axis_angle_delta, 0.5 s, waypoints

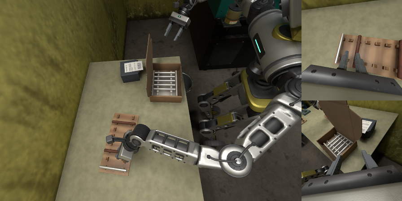R 454 -234 182, 46 64 -62, 81 -59 0, 60. L 659 418 81, 55 22 -81, -2 -96 -28, 21. Base. Camera 462 485 723, 11 -47 -88, -99 -10 -7

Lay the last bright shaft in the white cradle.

right position: 0.0 0.0 0.0
left position: 2.6 5.2 -1.0; rotation: 0.96 -0.03 -0.29 1.8
base: 0.0 0.0 0.0
